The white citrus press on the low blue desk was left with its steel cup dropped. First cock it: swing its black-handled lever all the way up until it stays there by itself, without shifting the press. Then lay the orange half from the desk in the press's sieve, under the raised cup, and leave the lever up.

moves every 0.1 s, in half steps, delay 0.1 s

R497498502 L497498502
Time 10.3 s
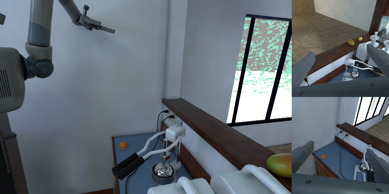C516 R397481365554536576581502442128e355533279 L440463510585526454458481411128e377416463

L512500500503496501500
L536502498506490503496
L571504497511480508500
R499500498 L608508492518468513500
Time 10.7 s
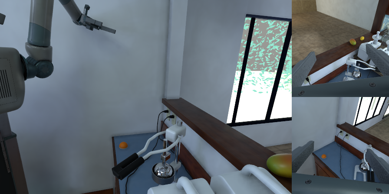C516 R397481365554536576581502442128e355533279 L443463510586528457461482410124e379416461

L631510489521460513500
L643512485525456511496
L644510484525456509500e598590351
L643510485525454509500e592604353
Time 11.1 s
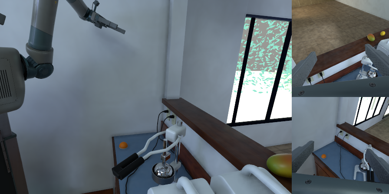C516 R397481364554536576581502442128e355533279 L464465508590539480481492402120e394424443

L641510481526454506500e587618356
L639514478527454503496e582632360
L638516473528454501500e576644369
L639520470529454498500e568652380
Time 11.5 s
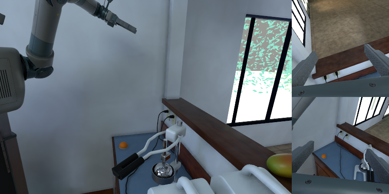C516 R397481365554536576581502442128e355533279 L487467506590544508506506400116e408441420

L636522468529456495500
L634526464530456492496
L628530463531458490500
L626536459532460487500e545672434
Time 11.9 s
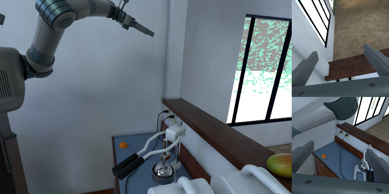C516 R397481364554536576581502442128e355533279 L509471500584539537531521407112e419464403

L622546455534462483500e539672446
L615554452538466481496e535674460
L605564446540470478500e528678468
L594574443541476475500e527688483
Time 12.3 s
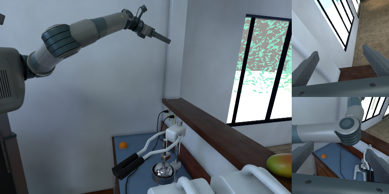C516 R397481364554536576581502442128e355533279 L528479493576524560551534421108e425491394

L579584440542484472500
L561594441543492469500
L542604440543500469496
L521610440541508470500
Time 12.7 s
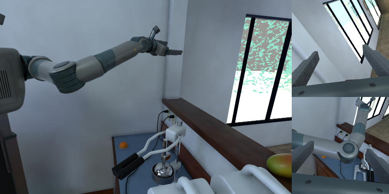C516 R397481364554536576581502442128e355533279 L541493483571498570564542436104e428521391

L501612440540514473500e461728538
L484608443536518475500e448716547
L473604444536522478496e438712565
L461602446535526481500e427708582
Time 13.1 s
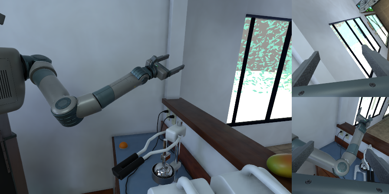C516 R397481365553536576581502442128e355533279 L542511474574473562566546441100e423556395

L453602444534528483500e417710606
L443602443534532483500e407708632
L434602439533534486500e399702664
L425600434534536488500e392686693
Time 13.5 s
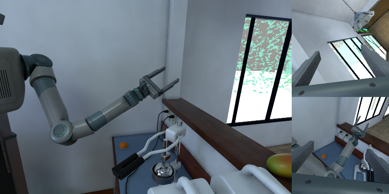C516 R397481364553536576581502442128e355533279 L535528464579456543562551440100e411588407

L418598431535538489500
L411598426536538491500
L408596421536540494500
L405594416537542496500
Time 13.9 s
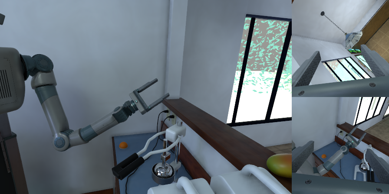C516 R397481365553536576581502442128e355533279 L522544453582446518552560439100e393615437

L403590412536542498500
L401588409537540500500
L400584407537540500500
L402580401538540502500
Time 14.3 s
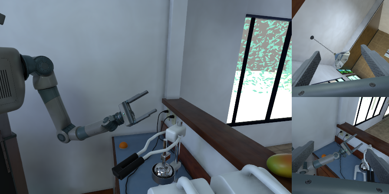C516 R397481365554536576581502442128e355533279 L507559439583446488539571442100e378624472

L402578399537538505500
L406574392538538506500
L407572387539536508500
L413570381539536508500
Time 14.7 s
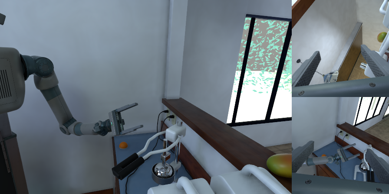C516 R397481365554536576581502442128e355533279 L492572422579454461524584451100e370623494

L417568377538534511500
L426566376539532513500
L434564377537530514500
L445554393534526511500
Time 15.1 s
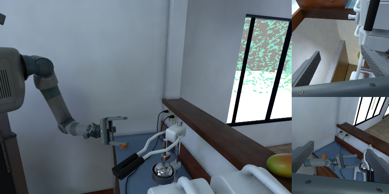C516 R397481365554536576581502442128e355533279 L480584402573469439511594466100e366623497

L460540417526520510500
L476524449
L488510475509506504500
hold
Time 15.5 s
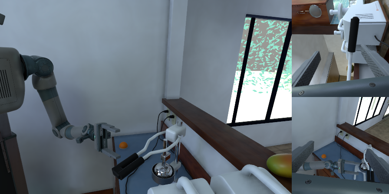C516 R397481364554536576581502442128e355533279 L473591389567482428503598479100e362625487

hold
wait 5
L497496504
hold
hold
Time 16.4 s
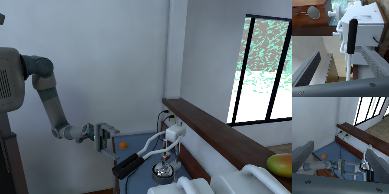C516 R397481365554536576581502442128e355533279 L473591389567484427502598480100e362626486

L498498501
hold
hold
L509502483506504499495
L522508465512506498485
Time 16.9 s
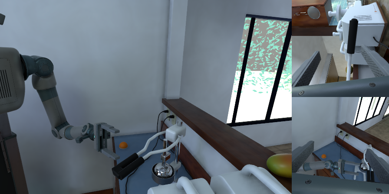C516 R397481365554536576581502442128e355533279 L473591389567484427502598480099e362626486

L538514437520510496500
L550520417527512494491
L554522408531512494500
L555522410529512495481
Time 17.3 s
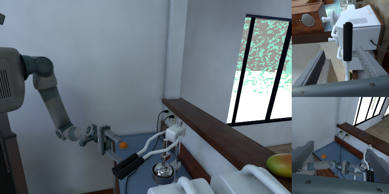C516 R397481365554536576581502442128e355533279 L479593379562490422504599491076e371625481

L553518413526510497500
L551512419520508498493
L540506436
L529502457506504499478
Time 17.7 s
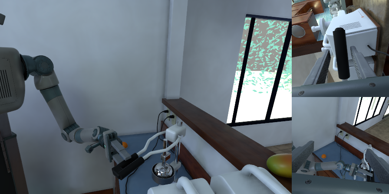C516 R397481365554536576581502442128e355533279 L488596364558500419506600504050e385623472

L515500478503502501500
L506492490498500501500
L500476496494500506500
L497456499488500511500
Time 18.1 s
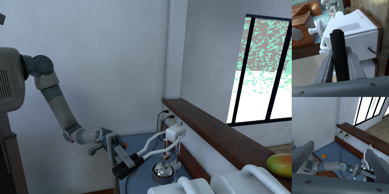C516 R397481365554536576581502442128e355533279 L491597360557501418506600506029e390621468

L498426501480500518500
L500402504474500524500
L505382509467500527500
L511370515465500531500
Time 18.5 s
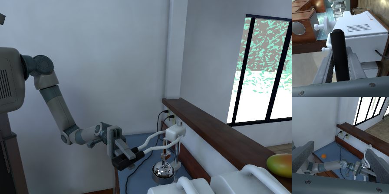C516 R397481364554536576581502442128e355533279 L491587361557499418495600496029e389621463

L519368522464498534500
L525366529462498535500
L532370537462498535500
L538372543460500536500
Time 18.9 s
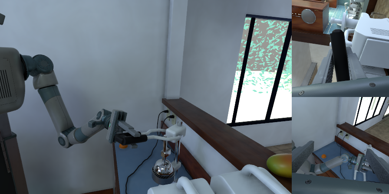C516 R397481364554536576581502442128e355533279 L494567364558494419477595477029e391619451

L543378549460500536500
L549382555460500536500
L553388562462500535500
L559394568462498535500
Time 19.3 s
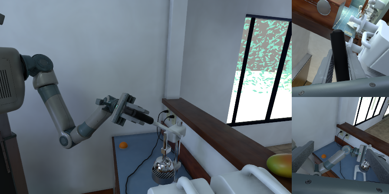C516 R397481364554536576581502442128e355533279 L501549371559489420460582459029e399614442

L563400572462498535500
L568408577462498535500
L573416581462500535500
L576424583462500535500
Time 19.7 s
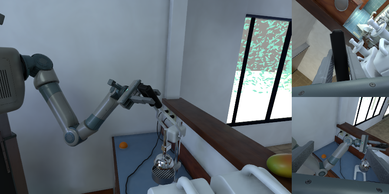C516 R397481364554536576581502442128e355533279 L511534381562485423446563444028e409606436

L579432589463500537500
L582442589463500537500
L584452593463500537500
L585460595462500535500
